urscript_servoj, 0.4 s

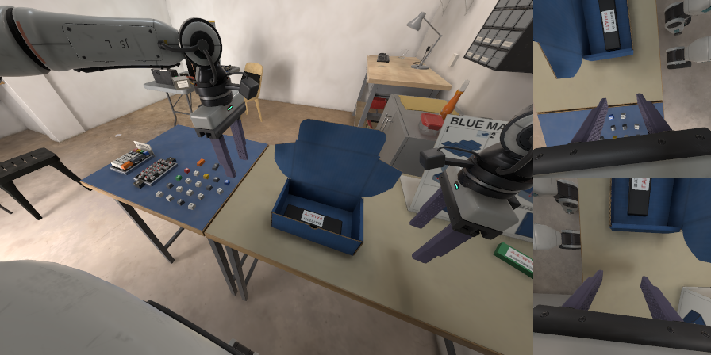R joints 88 43 -78 102 -89 100 -26, 461 -195 112, 1 1 -100, 100 -8 1, 78. L joints 130 52 -120 104 -66 81 -43, 459 253 182, 9 -9 -99, -100 -3 -9, 60. Torso joints 314. Base. Camera 147 33 469, 68 29 -67, 40 -92 0
servoj([1.5352, 0.7517, -1.3574, 1.7803, -1.5587, 1.7512, -0.4625]) # right
rq_move(99) # right
servoj([2.2760, 0.9094, -2.0969, 1.8190, -1.1599, 1.4061, -0.7589]) # left
rq_move(135) # left
set_torso([0.314])
set_base([0.000, 0.000, 0.0000])

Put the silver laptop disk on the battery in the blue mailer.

servoj([1.5044, 1.0302, -1.3268, 1.8246, -1.5582, 1.7627, -0.6573]) # right
servoj([2.2763, 0.9085, -2.0972, 1.8190, -1.1606, 1.4066, -0.7581]) # left
set_base([0.000, 0.000, -0.0003])
